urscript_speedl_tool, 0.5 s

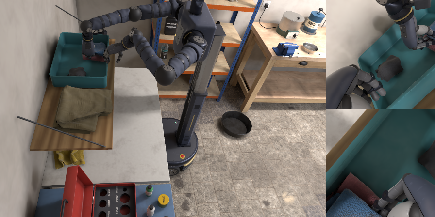R -324 1051 1401, -7 78 63, 9 63 -77, 4, tips 15 32 126, 24 51 126, 4 51 127, -13 48 122, -28 49 110. L -164 931 1201, -9 100 0, 99 9 -6, 32, tips 15 -23 124, 21 -70 125, 4 -70 125, -12 -71 122, -28 -73 109. Base. Camera 2204, 10 73 68, 99 -13 0

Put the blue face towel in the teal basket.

speedl(in_tool([0.000, -0.013, 0.000, 0.00, 0.00, 0.00]), a=5) # right
rq_move(181) # right
set_thumb([-0.005, -0.071, 0.018]) # right
set_index([0.002, 0.064, 0.010]) # right
set_middle([-0.002, 0.057, 0.008]) # right
set_ring([0.001, 0.039, 0.000]) # right
set_little([-0.001, 0.034, 0.000]) # right
speedl(in_tool([0.000, 0.000, 0.000, 0.00, 0.00, 0.00]), a=5) # left
rq_move(170) # left
set_thumb([0.000, 0.000, 0.000]) # left
set_index([0.000, 0.000, 0.000]) # left
set_middle([0.000, 0.000, 0.000]) # left
set_ring([0.000, 0.000, 0.000]) # left
set_little([0.000, 0.000, 0.000]) # left
set_base([0.000, 0.000, 0.000])
